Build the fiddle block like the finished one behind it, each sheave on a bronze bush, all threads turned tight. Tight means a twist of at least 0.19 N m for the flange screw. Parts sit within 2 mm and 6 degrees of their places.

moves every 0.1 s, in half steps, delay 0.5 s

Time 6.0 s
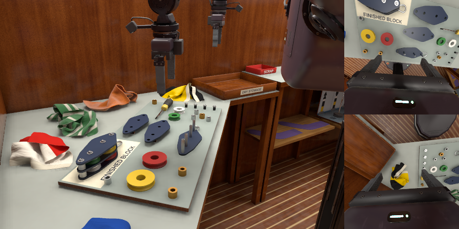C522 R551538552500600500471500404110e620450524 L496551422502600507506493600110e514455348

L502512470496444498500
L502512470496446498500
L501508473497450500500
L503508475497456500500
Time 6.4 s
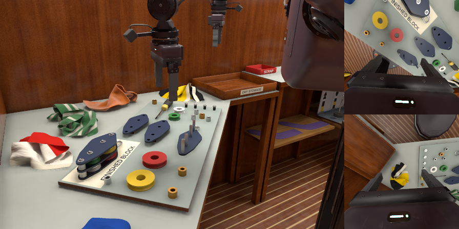C522 R551538552500600500471500404110e620450524 L496554414501600505456496590110e512459342

L504508476497460500500
L502506477498466501500
L500504482498470501500
L502504483499474498500
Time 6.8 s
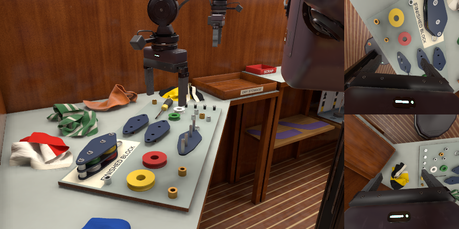C522 R551538552500600500471500404110e620450524 L496556409501600502423499564110e511463338

L503504487499480498500
L502502490498486501500
L501500492498490501500
L502500493
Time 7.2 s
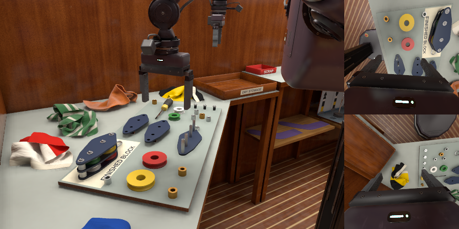C522 R551538552500600500471500404110e620450524 L496558404500600501408500538110e511465334

hold
hold
hold
hold
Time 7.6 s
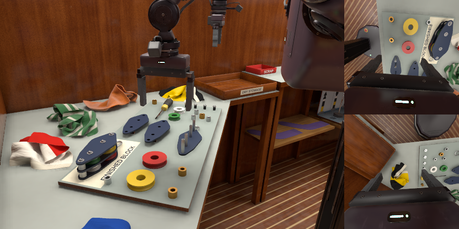C522 R551538552500600500471500404110e620450524 L496559402500600500404500529110e511466333

hold
L503498497
hold
L502498496
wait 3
R503500497
R506502498498500501500
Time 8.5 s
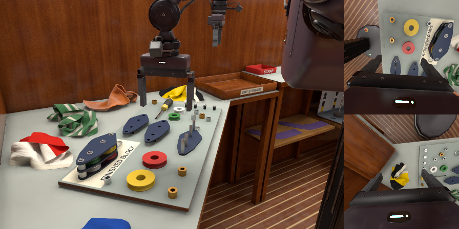C522 R551538552500600500471500404110e620450524 L496559402500600499404500529110e511466333

R509504498497502503500
R509508498494502505500
R510512497492502506500
R513516494492502506500
R514520491491502508500e524532517
